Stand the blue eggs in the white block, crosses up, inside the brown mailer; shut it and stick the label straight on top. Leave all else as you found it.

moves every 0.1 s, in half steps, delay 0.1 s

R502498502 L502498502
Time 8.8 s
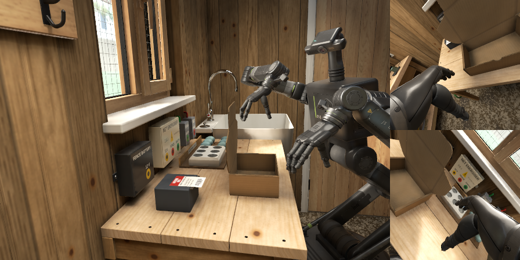C513 R566553540500600500401500489096t515488623i521606624m504606625r487607622l472604602e577510621 L583573438500600500599500511096t515512623i521394624m504394625r487393622l472396602e666573427

B500503498
B499510493
B498520486
L503498496 B498530479
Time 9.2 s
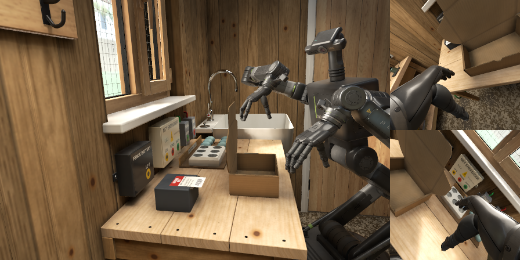C513 R566553540500600500401500490096t515488623i521606624m504606625r487607622l472604602e578510620 L581573437500600500599500510096t515512623i521394624m504394625r487393622l472396602e665573426

B498538473
B498546467
B497552463
B497556460
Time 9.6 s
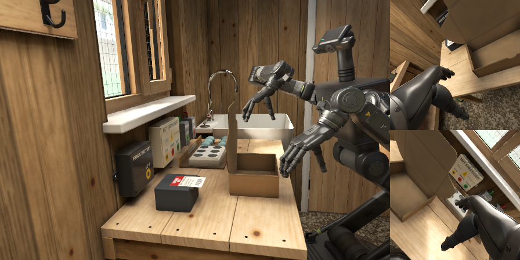C513 R568553531500600500400500499096t515488623i521606624m504606625r487607622l472604602e586510612 L574573428500600500600500501096t515512623i521394624m504394625r487393622l472396602e657573411

B497558458
B497560457
B497558459
B498555461
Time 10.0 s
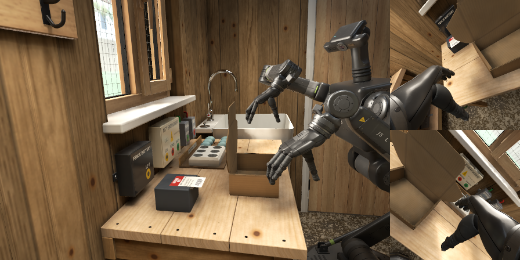C513 R569553519500600500401500511096t515488623i521606624m504606625r487607622l472604602e597510598 L562573416500600500599500489096t515512623i521394624m504394625r487393622l472396602e643573390

B498551463
B497545467
B497538473
B498529479
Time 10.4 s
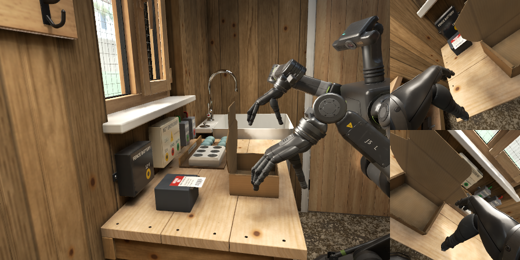C513 R569553510500600500402500522096t515488623i521606624m504606625r487607622l472604602e605510585 L551573408500600500598499478096t515512623i521394624m504394625r487393622l472396602e628573373

B499519486
B499509493
hold
hold
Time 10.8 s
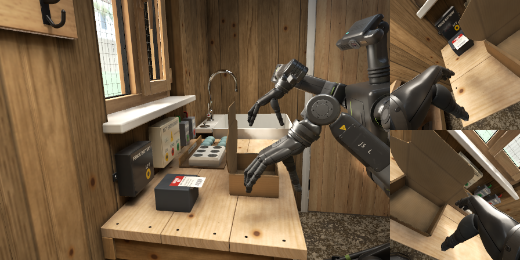C513 R568553507500600500403500525096t515488623i521606624m504606625r487607622l472604602e608510579 L547573406500600500597500475096t515512623i521394624m504394625r487393622l472396602e621573366

hold
hold
hold
hold
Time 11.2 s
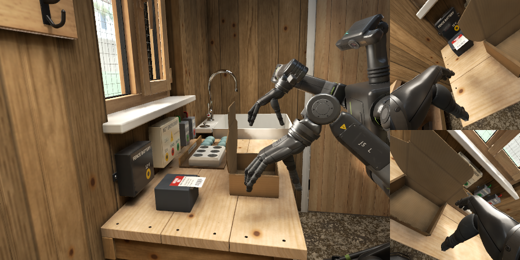C513 R569553507500600500403500525096t515488623i521606624m504606625r487607622l472604602e608510579 L547573406500600500597500475096t515512623i521394624m504394625r487393622l472396602e621573366

hold
R534514525471504482500
R567528543440508463500
R582524552427512456500
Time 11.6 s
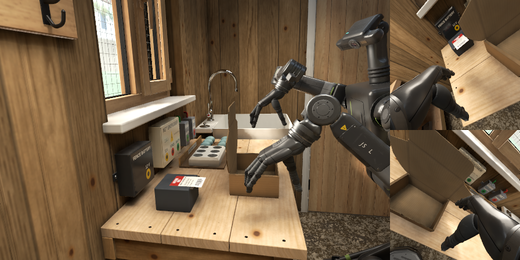C513 R573555509509599486404512526096t515488623i521606624m504606625r487607622l472604602e609513583 L547573405500600500597500475096t515512623i521394624m504394625r487393622l472396602e621573366

R584510542424516458500
R584494532424520462500
R581480525426524462500
R575464524425526464500e621556575
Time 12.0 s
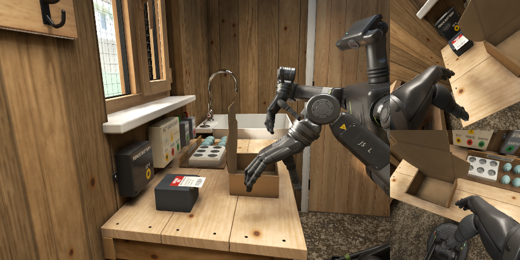C513 R591555515530571436417552519096t515488623i521606624m504606625r487607622l472604602e626532608 L547573406500600500597500475096t515512623i521394624m504394625r487393622l472396602e621573366

R567452522425530466500
R552440526425534466500
R538430527427536466500
R521422532428538469500
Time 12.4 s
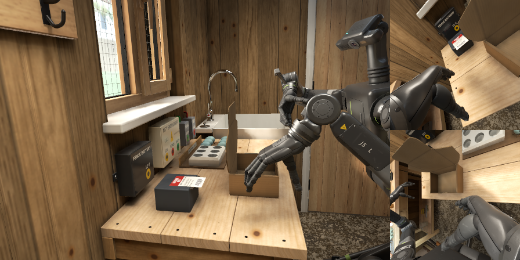C513 R603543519522519404436577500096t515488623i521606624m504606625r487607622l472604602e651542621 L547573406500600500597500475096t515512623i521394624m504394625r487393622l472396602e621573366

R505420540430540471500
R488418553430544473500
R474420564432546473500
R459422578432546473500
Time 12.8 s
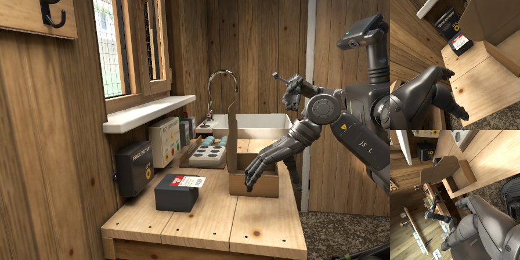C513 R602524528490467406450583476096t515488623i521606624m504606625r487607622l472604602e676542625 L547573406500600500597500475096t515512623i521394624m504394625r487393622l472396602e621573366

R450430586433544476500
R442438597437544478500
R441448603441544479500
R439458609445542480500
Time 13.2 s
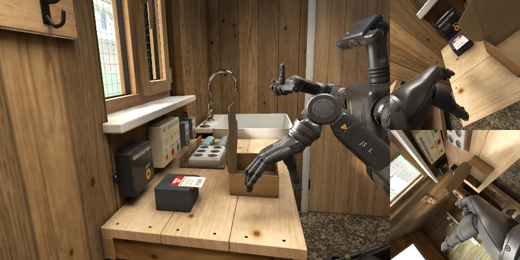C513 R589508548455435439453575454096t515488623i521606624m504606625r487607622l472604602e689538624 L547573406500600500597500475096t515512623i521394624m504394625r487393622l472396602e621573366

R442468607446538482500
R450478595456532486500
R457490578464526487500
R463492570468522488500
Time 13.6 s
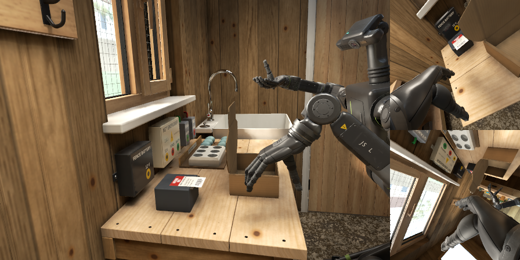C513 R577502571435427478448563443096t515488623i521606624m504606625r487607622l472604602e692537624 L547573406500600500597500475096t515512623i521394624m504394625r487393622l472396602e621573366

R457498582462526485500
R445506600455530482500
R437518609449532477500
R435530610447532476500
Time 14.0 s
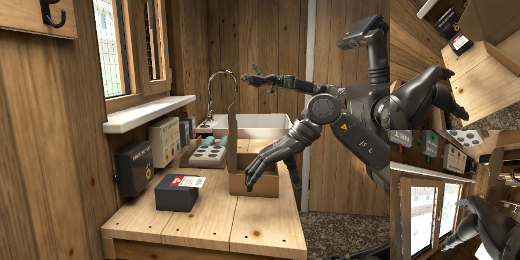C513 R566503591426434513443551436096t515488623i521606624m504606625r487607622l472604602e688539624 L547573406500600500597500475096t515512623i521394624m504394625r487393622l472396602e621573366

R435542600448530474500
R430556593444528472500
R427570578443526467500
R424582561442524463500
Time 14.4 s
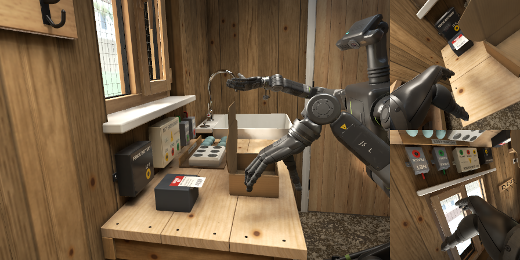C513 R551515613422463551438537431096t515488623i521606624m504606625r487607622l472604602e676542625 L547573406500600500597500475096t515512623i521394624m504394625r487393622l472396602e621573366

R424590537444520461500
R425598513444514459500
R425602486445510457500
R432598463449506456500
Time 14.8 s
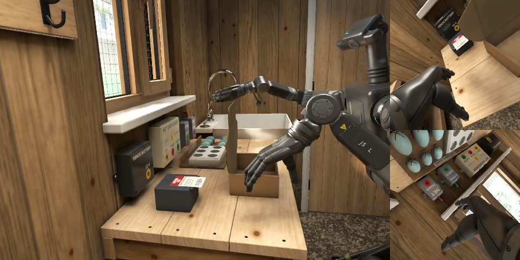C513 R534537621426512566438526426096t515488623i521606624m504606625r487607622l472604602e658546623 L547573406500600500597500475096t515512623i521394624m504394625r487393622l472396602e621573366

R438592438453502457500e407500465
R447584421455498457500
R456576407457494458500
R464570398461490458500
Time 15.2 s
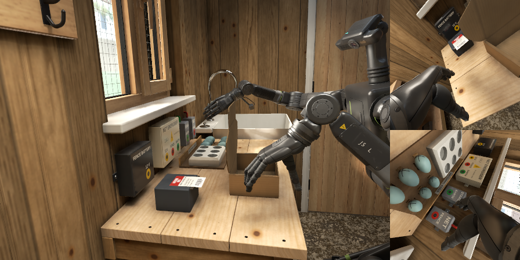C513 R522559606438556555445519419096t515488623i521606624m504606625r487607622l472604602e638546615 L547573406500600500597500475096t515512623i521394624m504394625r487393622l472396602e621573366

R472560387464488461500
R479550380466488461500
R488542376468486462500
R495534371470484462500
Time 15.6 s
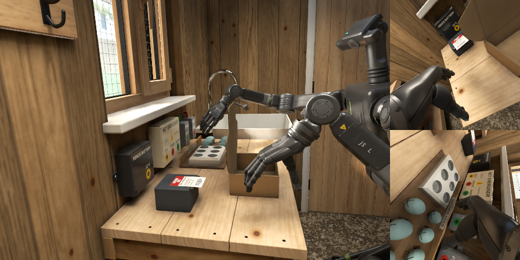C513 R516573581456584532457512410096t515488623i521606624m504606625r487607622l472604602e621548603 L547573406500600500597500475096t515512623i521394624m504394625r487393622l472396602e621573366

R503526370472482462500e438494428
R511518372472480464500e444492427
R514512399479484472500
R512504435487490483500
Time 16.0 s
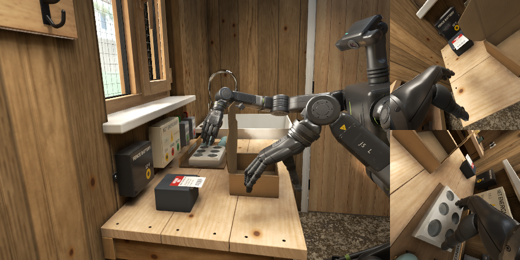C513 R518579552478597509472502404096t515488623i521606624m504606625r487607622l472604602e607547587 L547573406500600500597500475096t515512623i521394624m504394625r487393622l472396602e621573366

R507500471493494493500
R504498491496498497500
hold
hold
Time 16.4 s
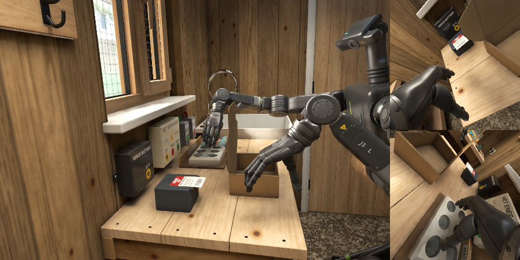C513 R519580546483598504475500403096t515488623i521606624m504606625r487607622l472604602e604547581 L547573406500600500597500475096t515512623i521394624m504394625r487393622l472396602e621573366

hold
hold
R504498503
R506496503
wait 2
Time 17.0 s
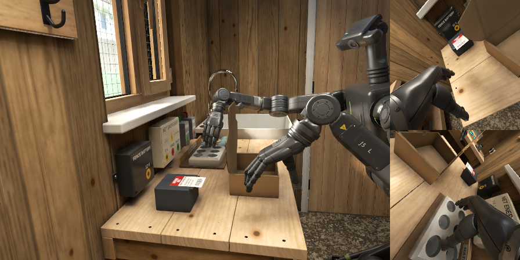C513 R520580546483598504475500403096t515488623i521606624m504606625r487607622l472604602e604547582 L547573406500600500597500475096t515512623i521394624m504394625r487393622l472396602e621573366

hold
R502498502
Rr500497501
Ri501500500m501500500r500476499l501488505
Ri502500500m502500500r501442481l504457504
Ri502500500r502441455l507438480
Rr502465451l505452456
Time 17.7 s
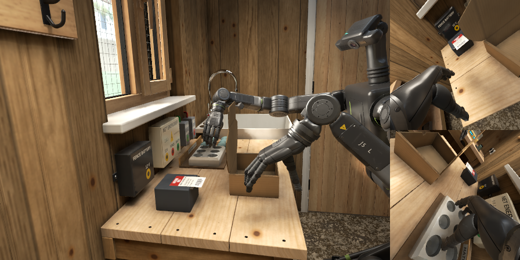C513 R520580546483598504475500403096t515488623i522605624m505606625r487575619l473586609e604547582 L547573406500600500597500475096t515512623i521394624m504394625r487393622l472396602e621573366

Rl502480458
Rr501499490l501498479
Rr501500498
R504508501r501500498l501500498
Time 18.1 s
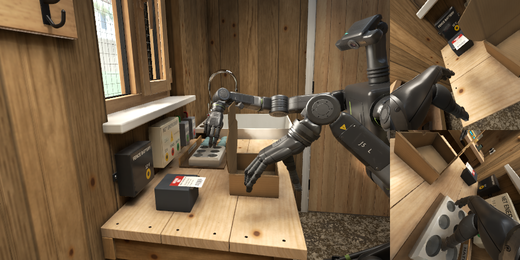C513 R520580546483598504475500403096t515488623i523606624m506606625r490540571l478538563e604547582 L547573406500600500597500475096t515512623i521394624m504394625r487393622l472396602e621573366

R502536498r500500498
R500560498r500500498l500500498
R500558500r500500498
R502540500r500500498l500501499
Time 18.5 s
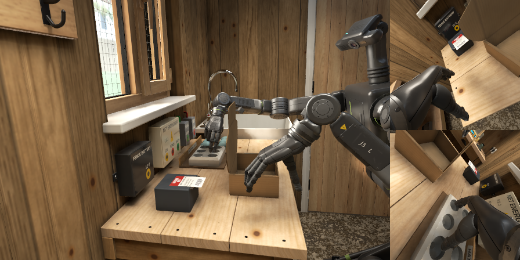C513 R520587546483598504475500403096t515488623i523606624m506606625r490540568l479538561e605551582 L547573406500600500597500475096t515512623i521394624m504394625r487393622l472396602e621573366

R504518501
Rl500501499
hold
hold
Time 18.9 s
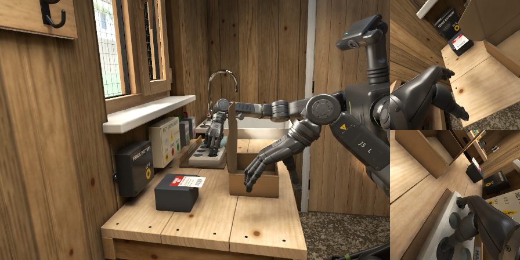C513 R520592546483598504475500403096t515488623i523606624m506606625r490540567l479539560e605554581 L547573406500600500597500475096t515512623i521394624m504394625r487393622l472396602e621573366

Rt500504501i500493501m500496500
Rt500505501i500492501m500495500
Rt500504501i501493501m500495500
Rt500507500i501495500m500495500
Rt500506500i500495500m500495500
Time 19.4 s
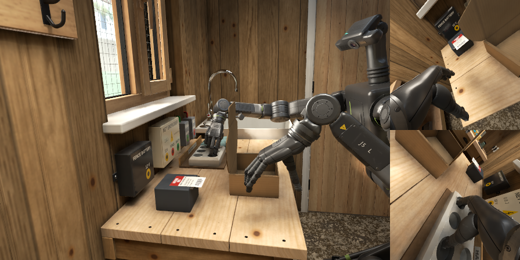C513 R520592546483598504475500403092t515492624i523598625m506602625r490540567l479539559e605554581 L547573406500600500597500475096t515512623i521394624m504394625r487393622l472396602e621573366

Rt500505500i500496500m500495500
Rt500503500i500499500m500495500
Rt500501500i500501500m501495500
Rm501495500
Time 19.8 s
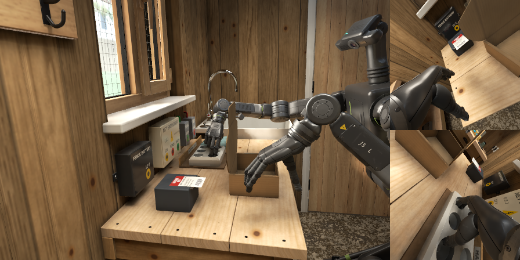C513 R520592546483598504475500403082t515498624i524594625m506595625r490540567l479539559e605554581 L547573406500600500597500475096t515512623i521394624m504394625r487393622l472396602e621573366

Rt500505501i500498500m500499500
Rt500512501i500495500m500497500r500501498l500500498
Rt500517501i499492501m499494500r500500497
R506488503t500517501m500492500r500500497l501500497
R518462503i500492501m500491500r500500497
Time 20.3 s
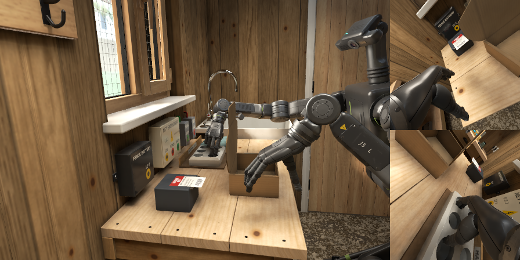C513 R520592546483598504475500403079t516500624i524594625m506594625r490540565l478539558e605554581 L547573406500600500597500475096t515512623i521394624m504394625r487393622l472396602e621573366

R539444507i500491501r500500497l501501498
R575454514r500500497l501501498e548498570
R606478521r500500497l500500498e571512588
R624488525r500500497l500500498
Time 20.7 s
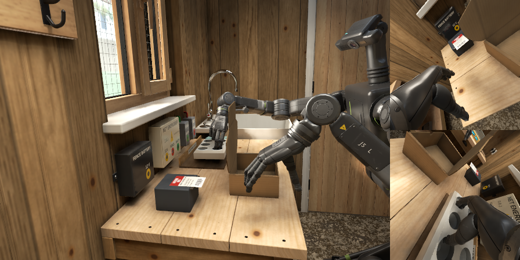C513 R528584547483598505475500403078t515500625i524593626m507594625r490540561l479540555e611553590 L547573406500600500597500475096t515512623i521394624m504394625r487393622l472396602e621573366

R632488522
R634482510r500501498l500501498
R633478494
R621470463e560488539
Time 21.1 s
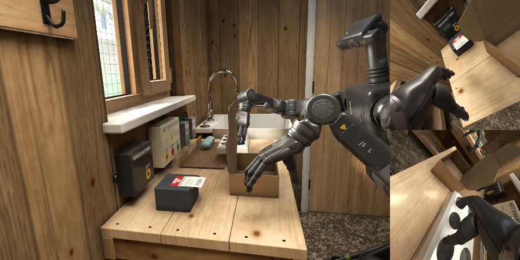C513 R555581551482598505475500403078t515500625i524593626m507594625r491540558l479540553e630556608 L547573406500600500597500475096t515512623i521394624m504394625r487393622l472396602e621573366

R602464431r499501499l500501499e523482518
R575458402e479482492
R547458385e439482467
R523456374t501516500m499492499r500501499
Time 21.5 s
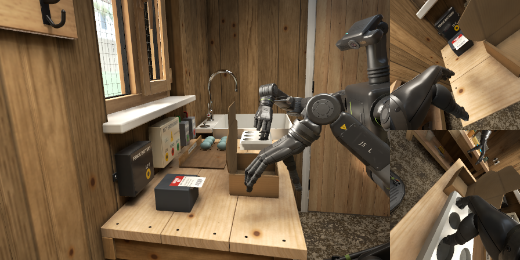C513 R576574538483598505475500403078t515500625i524593626m507593625r490541557l478542551e636554613 L547573406500600500597500475096t515512623i521394624m504394625r487393622l472396602e621573366

R507462371
R491468370
R481476370
R464490375
